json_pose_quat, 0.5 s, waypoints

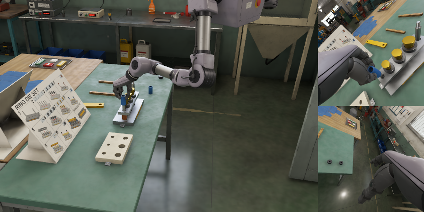R 449 -425 376, 0 0 -100, 100 0 0, 96, tips 15 -12 123, 26 105 124, 5 106 125, -16 106 122, -40 102 103. L 353 384 154, 1 0 -100, -97 -26 -1, 17, tips 15 -30 124, 22 -62 125, 5 -62 125, -12 -43 56, -28 -40 51. Base. Camera -664 1349 869, 55 -68 -48, -77 -64 2
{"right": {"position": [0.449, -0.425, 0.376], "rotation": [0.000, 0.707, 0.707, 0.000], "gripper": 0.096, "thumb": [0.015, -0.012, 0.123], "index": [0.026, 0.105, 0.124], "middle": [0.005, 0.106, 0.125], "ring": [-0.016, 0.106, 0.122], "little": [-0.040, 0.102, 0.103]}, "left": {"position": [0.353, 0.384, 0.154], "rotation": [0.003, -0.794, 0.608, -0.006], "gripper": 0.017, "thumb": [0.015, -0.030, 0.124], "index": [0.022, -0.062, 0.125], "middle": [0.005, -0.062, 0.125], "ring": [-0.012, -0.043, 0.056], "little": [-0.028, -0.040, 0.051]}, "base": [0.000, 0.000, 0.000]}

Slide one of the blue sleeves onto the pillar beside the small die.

{"left": {"position": [0.353, 0.383, 0.116], "rotation": [0.003, -0.794, 0.607, -0.006], "gripper": 0.002, "thumb": [0.018, -0.056, 0.114], "index": [0.021, -0.049, 0.120], "middle": [0.005, -0.049, 0.119], "ring": [-0.012, -0.042, 0.056], "little": [-0.027, -0.040, 0.051]}}
